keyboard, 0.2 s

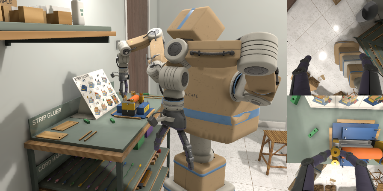R -129 388 1583, 0 100 -1, 31 1 95, 20, tips 0 -18 145, 0 18 146. L 84 359 697, 0 100 0, -60 0 80, 126, tips 0 75 146, 0 -74 147. Base. Camera 1354, 0 24 97, 100 1 0

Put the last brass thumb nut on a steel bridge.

R> x14 thumb 0 -2 1 index 0 2 1
